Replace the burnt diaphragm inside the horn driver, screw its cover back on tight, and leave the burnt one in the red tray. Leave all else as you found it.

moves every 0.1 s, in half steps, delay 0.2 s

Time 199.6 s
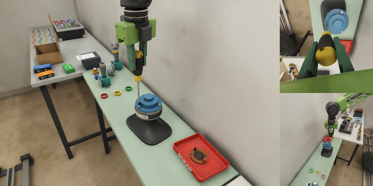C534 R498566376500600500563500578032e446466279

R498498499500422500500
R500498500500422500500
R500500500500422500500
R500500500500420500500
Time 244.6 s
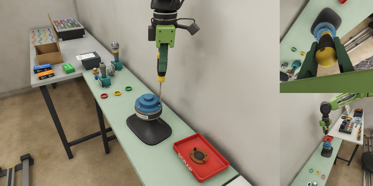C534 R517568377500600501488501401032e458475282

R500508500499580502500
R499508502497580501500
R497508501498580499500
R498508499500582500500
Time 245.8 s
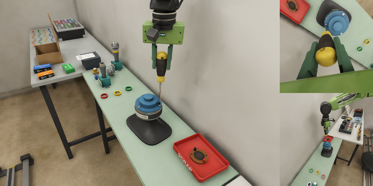C534 R516568377500600500406500533032e458475283

R500508500500580500500
R499508502499582502500
R501508503499582502500
R502508501499580502500
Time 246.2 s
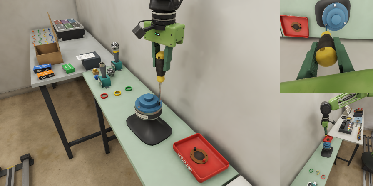C534 R516568377500600500441500581032e458475283

R500508500500580500500
R500508500500582500500
R500508500500582500500
R502508501499580502500
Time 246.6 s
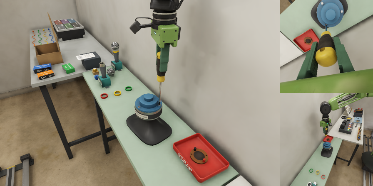C534 R516568378500600500498500600032e458475283

R502508501499580502500
R502508501499580502500
R500506500500580500500
R500506500500582500500
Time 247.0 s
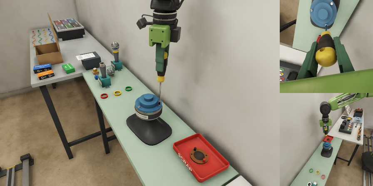C534 R517568378499600500555500584032e458475283

R500506500500582500500
R502506501499580502500
R502506501499580502500
R500506500500580500500
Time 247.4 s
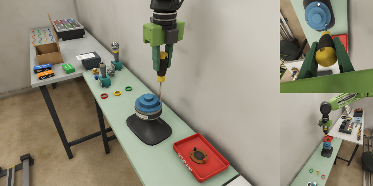C534 R517568378500600500593500538032e458475283

R500506500500560500500
R500506500500528500500
hold
hold
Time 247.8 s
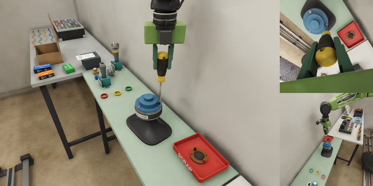C534 R517568378499600500600501497032e458475283

hold
R500498500
R500488500500496500500
R500488500500468500500
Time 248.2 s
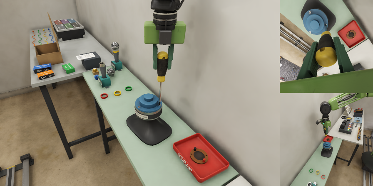C534 R517568377500600501600500497032e458475282

R500494500500438500500
R501500503500424500500
R499500502500422500500
R500500500500422500500
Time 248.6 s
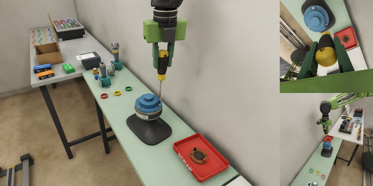C534 R517566378499600500593500536032e458475282

R500500500500422500500
R500498500500422500500
R497500501500422500500
R497500501502420501500
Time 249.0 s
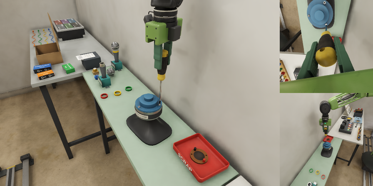C534 R517566378500600500557500582032e458475283

R500500500502420501500
R501498498500422500500
R498500499500422500500
R497500501501422498500
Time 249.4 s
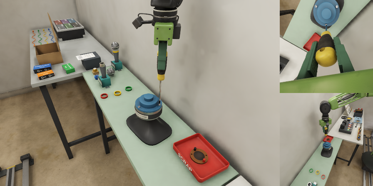C534 R517566378499600500500500600032e458475282

R500500500501422498500
R500498500500422500500
R500500500500422500500
R498500499500422500500
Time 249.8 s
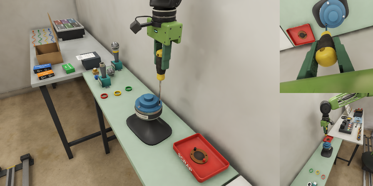C534 R517566378500600500443500582032e458475282

R499500497500422500500
R501500498500420500500
R501498498500420500500
R500500500500422500500
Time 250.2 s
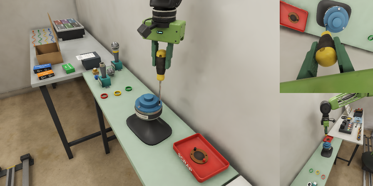C534 R517566377500600500406500535032e457475282

R500500500500422500500
R500500500500422500500
R501498498502422501500
R501500498502422501500
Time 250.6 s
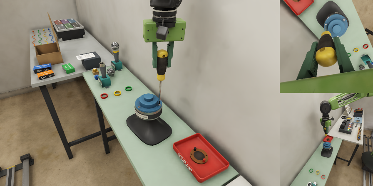C534 R517566377500600500403500476032e458475282

R501500498501422498500
R500500500501422498500
R500498500500420500500
R500500500500420500500
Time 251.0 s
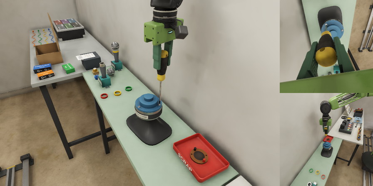C534 R517566377500600501434500425032e457474282

R500500500500422500500
R500500500500424500500
R502508501500448500500
R500516500500482500500
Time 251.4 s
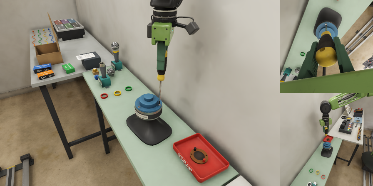C534 R517566377499600500488500401032e458475282

R500514500500524500500
R498508499500560500500
R500508500499576502500
R500508500499580502500
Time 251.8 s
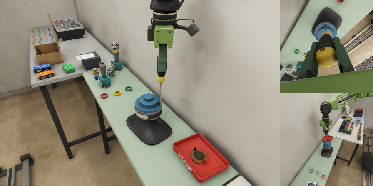C534 R517568377500600501475501403032e458475282

R500508500499580502500
R497508501498580499500
R497508501498582499500
R499508502499582502500
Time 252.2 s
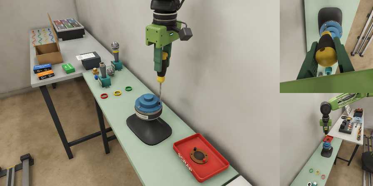C534 R517568377500600501425500434032e458475282

R500508500501580503500
R500508500499580502500
R499508502499580502500
R499508502499580502500
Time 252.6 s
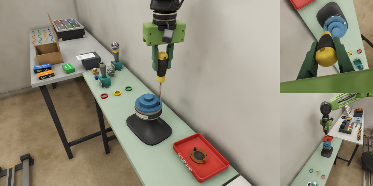C534 R516568377500600501401500489032e458475282

R499508502500580500500
R499508502499582502500
R501508503499582502500
R500508500499580502500
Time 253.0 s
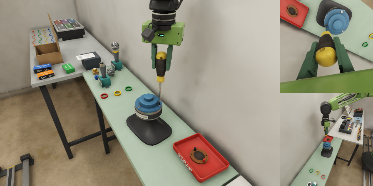C534 R516568377500600500412500547032e458475283

R500508500500580500500
R500508500500580500500
R501508503499580502500
R501508503499582502500
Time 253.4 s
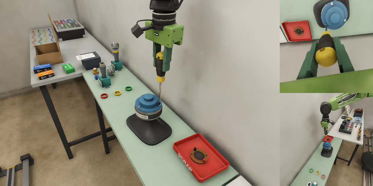C534 R516568377500600501454500589032e458475283

R502508501500582500500
R500508500500580500500
R502508501500580500500
R502506501500580500500
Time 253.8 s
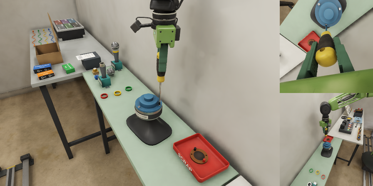C534 R517568378500600500513500599032e458475283

R502506501500580500500
R502506501500582500500
R500506500500582500500
R500506500500580500500
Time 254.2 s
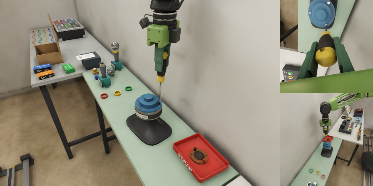C534 R517568378500600500567500574032e458475283

R501506498500580500500
R503506499499580502500
R502506501499580502500
R500506500500560500500
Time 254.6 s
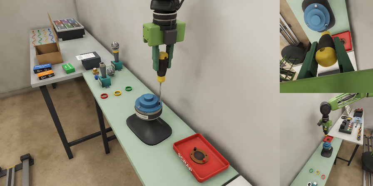C534 R517568377499600501597501523032e458475283

R498506499500528500500
R500506500500508500500
hold
hold
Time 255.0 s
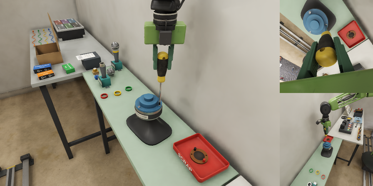C534 R517568377499600501600501497032e458475282

R500500500
R500492500
R500488500500480500500
R500490500500446500500
R501498503500428500500
